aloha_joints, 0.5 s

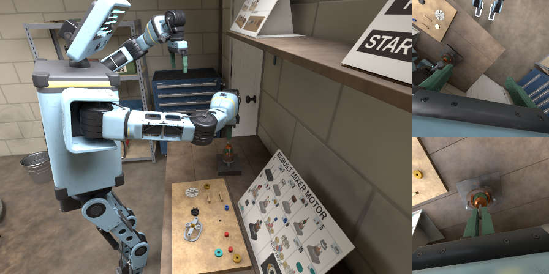R joints 86 27 -74 68 75 -95 71, 570 -209 1001, 0 0 -100, 54 84 0, 7. L joints 121 7 -73 71 -74 115 -109, 432 11 1317, 0 0 -100, 0 100 0, 110. Torso joints 512. Base. Camera -54 -992 1547, 46 74 -48, 84 -54 -2
[2.111, 0.114, -1.268, 1.233, -1.292, 2.009, -1.901, 1.00, 1.495, 0.476, -1.289, 1.191, 1.316, -1.651, 1.243, 0.07, 0.512, 0.000, 0.000, 0.000]

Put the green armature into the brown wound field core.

[2.110, 0.115, -1.268, 1.234, -1.292, 2.008, -1.900, 1.00, 1.478, 0.473, -1.292, 1.183, 1.306, -1.634, 1.238, 0.00, 0.512, 0.000, 0.000, 0.000]
